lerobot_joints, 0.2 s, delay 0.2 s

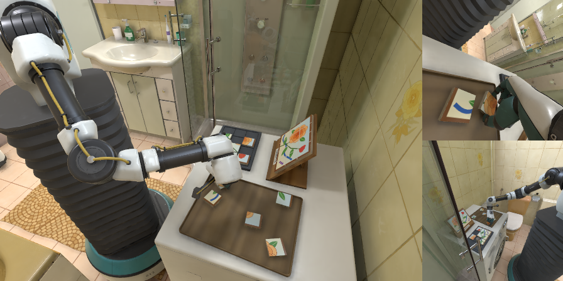R joints 1 50 81 91 -76 -114, 375 -435 20, 34 2 -94, -6 100 0, 28, tips 14 16 125, 14 76 126, 7 43 74, -10 40 66, -21 39 60. Torso joints 445. Base. Camera 108 -892 674, 34 67 -66, 88 -48 -4
{"j1.pos": 0.6, "j2.pos": 49.9, "j3.pos": 81.1, "j4.pos": 91.2, "j5.pos": -76.5, "j6.pos": -113.8, "grip.pos": 30, "thumb_x.pos": 13.8, "thumb_y.pos": 16.2, "thumb_z.pos": 124.7, "index_x.pos": 14.1, "index_y.pos": 75.9, "index_z.pos": 125.8, "middle_x.pos": 6.6, "middle_y.pos": 43.1, "middle_z.pos": 73.8, "ring_x.pos": -9.7, "ring_y.pos": 40.2, "ring_z.pos": 65.8, "little_x.pos": -21.0, "little_y.pos": 39.2, "little_z.pos": 59.7, "t1.pos": 445.4, "forward.pos": 0.0, "left.pos": 0.0, "turn_left.pos": 0.0}

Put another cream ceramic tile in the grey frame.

{"j1.pos": -0.9, "j2.pos": 52.8, "j3.pos": 84.7, "j4.pos": 93.4, "j5.pos": -75.6, "j6.pos": -110.9, "grip.pos": 13, "thumb_x.pos": 15.3, "thumb_y.pos": 30.5, "thumb_z.pos": 121.7, "index_x.pos": 16.3, "index_y.pos": 61.2, "index_z.pos": 122.7, "middle_x.pos": 6.6, "middle_y.pos": 43.1, "middle_z.pos": 70.8, "ring_x.pos": -9.7, "ring_y.pos": 40.2, "ring_z.pos": 62.8, "little_x.pos": -21.0, "little_y.pos": 39.2, "little_z.pos": 56.7, "t1.pos": 445.4, "forward.pos": 0.0, "left.pos": 0.2, "turn_left.pos": 0.0}
